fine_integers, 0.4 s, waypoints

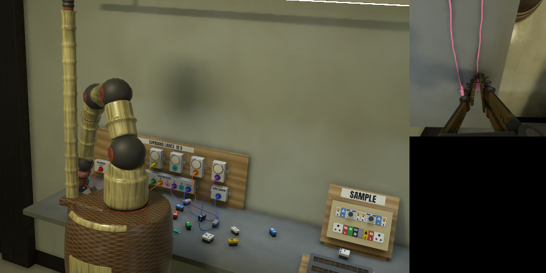R 358 507 29, -1 24 -97, -100 -8 0, 11. Base. Camera -1085 -675 968, 91 32 -27, 35 -93 8
35815,50688,2854,-21746,20119,2617,1056,0,0,0

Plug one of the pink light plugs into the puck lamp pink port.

38032,44563,17010,-17012,23866,2158,25,-3,11,3
